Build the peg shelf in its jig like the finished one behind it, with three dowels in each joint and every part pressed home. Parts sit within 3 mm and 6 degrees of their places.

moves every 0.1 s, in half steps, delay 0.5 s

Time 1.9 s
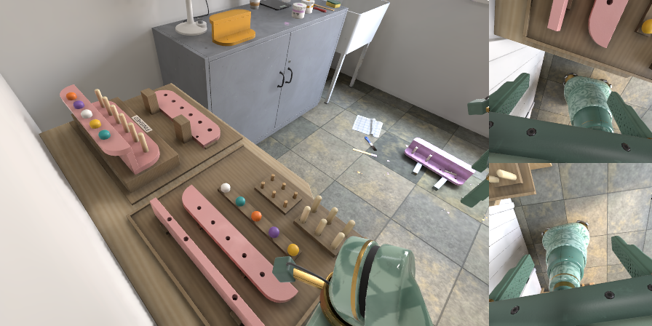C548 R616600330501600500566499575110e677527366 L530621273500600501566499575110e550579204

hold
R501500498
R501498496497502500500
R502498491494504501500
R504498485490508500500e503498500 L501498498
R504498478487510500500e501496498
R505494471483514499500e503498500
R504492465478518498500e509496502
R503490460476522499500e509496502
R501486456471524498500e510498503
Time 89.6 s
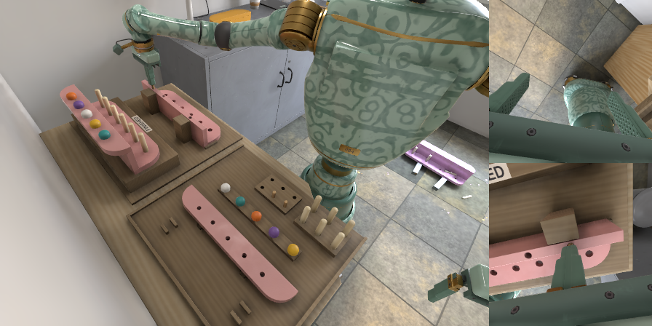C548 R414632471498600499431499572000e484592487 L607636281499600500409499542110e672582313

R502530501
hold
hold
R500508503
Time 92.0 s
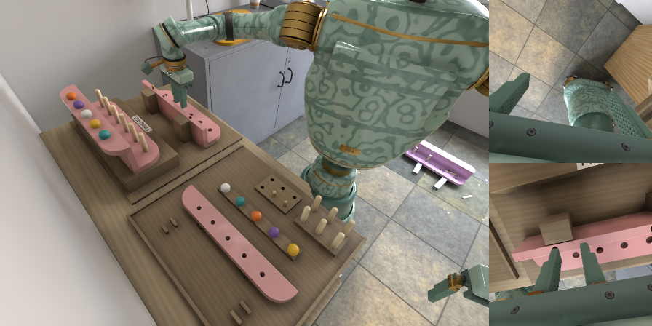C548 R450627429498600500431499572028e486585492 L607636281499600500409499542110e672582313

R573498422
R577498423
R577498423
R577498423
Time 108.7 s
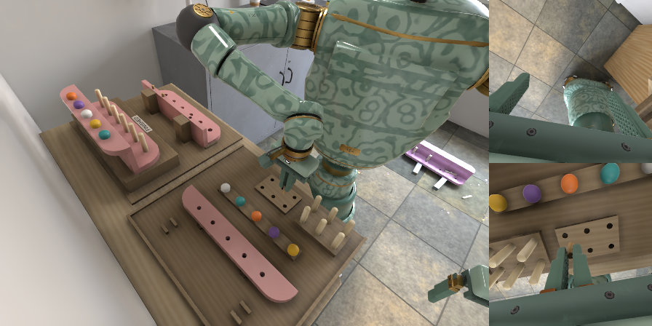C548 R528634356500600499431501572009e472552395 L607636281499600500409499542110e672581313

R413500574
R416502576
R418502580
R421502583
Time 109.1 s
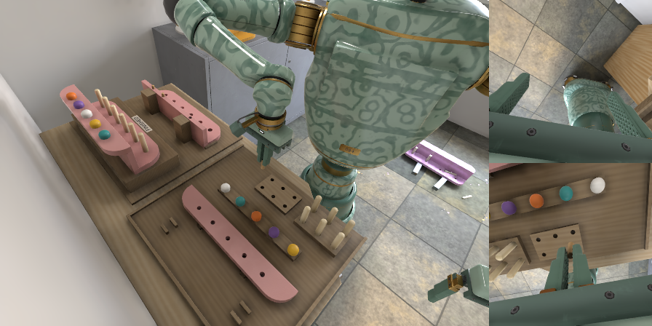C548 R511624368501600499431501572009e463548418 L607636281499600500409499542110e672581313

R424502585
R426502589
R429502589e557560592
R430502590e560554579
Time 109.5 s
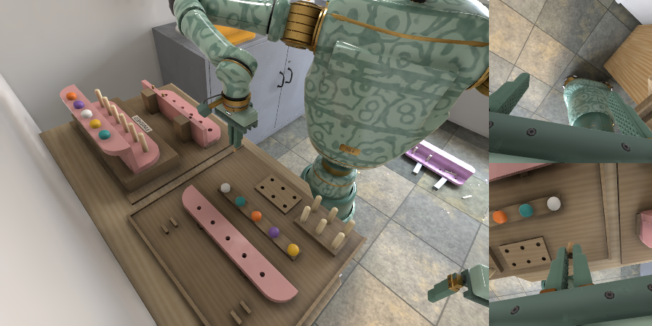C548 R493624383501600499431501572009e460557448 L607636281499600500409499542110e672581313

R432504591e560546564
R438508586e553538549
R448512574e543528536
R461516553e532520524
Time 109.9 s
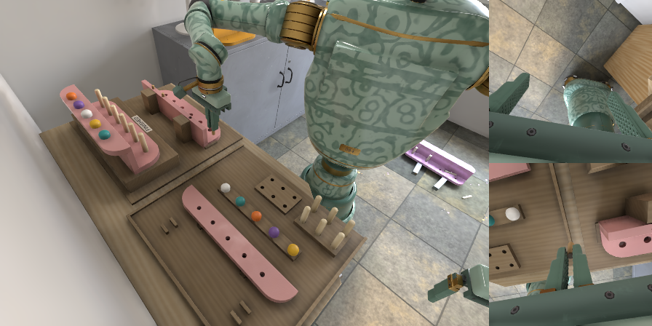C548 R476624401501600499431501572009e469570474 L607636281499600500409499542110e672581313

R475518536503500500500e519516512
R487512517
hold
hold
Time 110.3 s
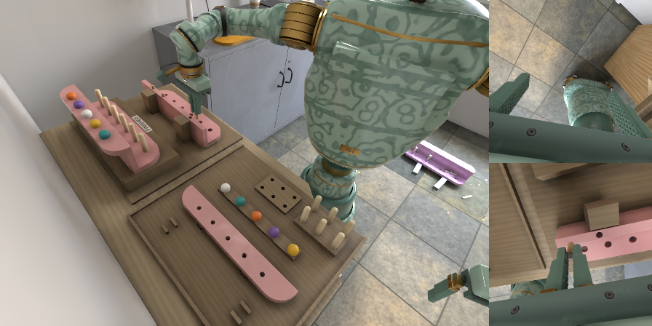C548 R462625420501600499431501572009e482581489 L607636281499600500409499542110e673581313

hold
R502510501499500502500
R501522498498500503500
R500526497498500503500
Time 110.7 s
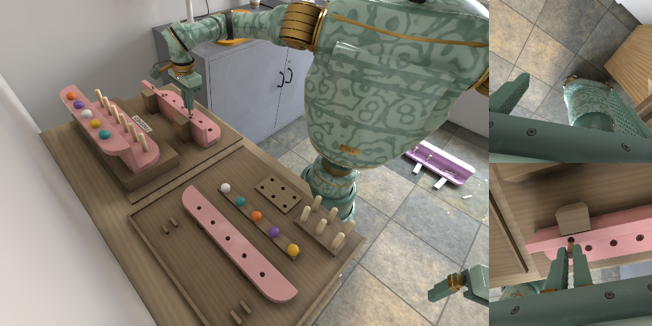C548 R456628428501600500431501572009e486585493 L607636281499600500409499542110e673581313

R500524500
R502522501e508518499
R500520500
R500512500
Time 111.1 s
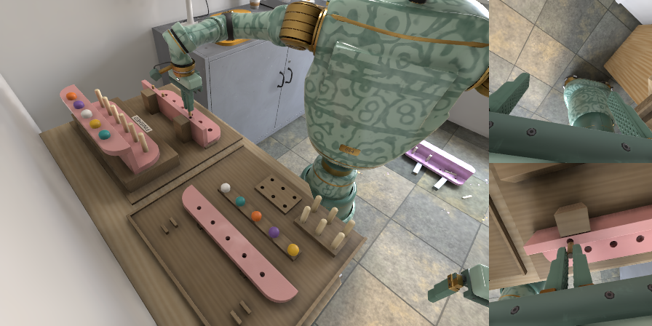C548 R456630428500600499431500572009e487585493 L607636281499600500409499542110e673581313

hold
hold
R502500501500500500510
hold
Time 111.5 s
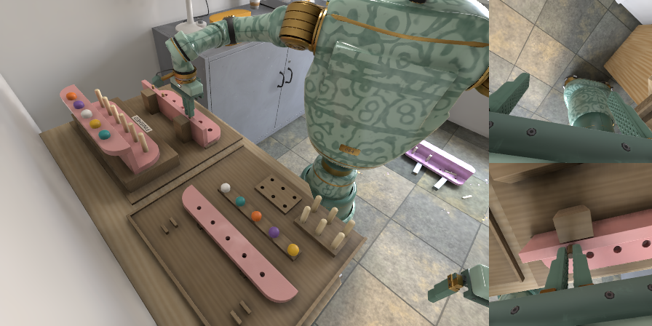C548 R455635428499600499431500572009e489589493 L607636281499600500409499542110e673581313

hold
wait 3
R500496500
R500486500
R500476500
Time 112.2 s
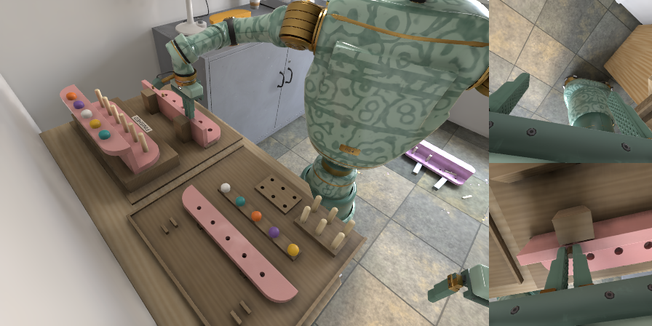C548 R455636428499600499431500572009e489590493 L607636281499600500409499542110e672581313

R500482500
R500492500
hold
hold
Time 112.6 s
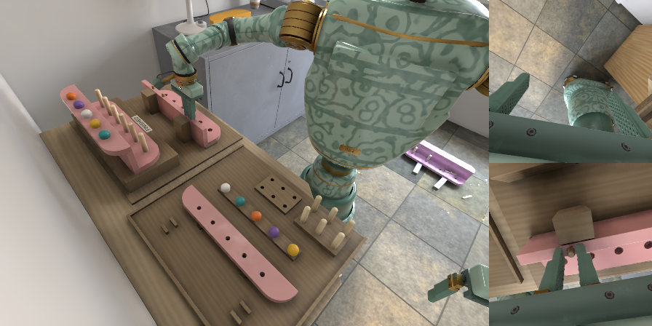C548 R456636428499600499431500572019e489590493 L607636281499600500409499542110e672581313

R502498501500500500482
hold
hold
R499500502
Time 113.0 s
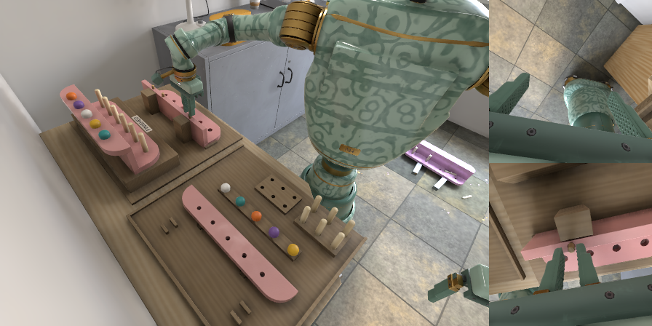C548 R456633427499600499431500572019e488587493 L607636281499600500409499542110e672581313

R499502502
R500510500e502512497
R502518501
R500522500
R502528501
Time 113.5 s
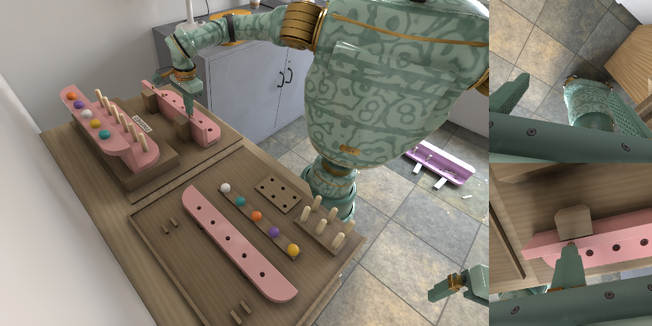C548 R456633428499600499431500572000e488587493 L607636281499600500409499542110e672581313

R499528502
R500526503501500498500
hold
hold
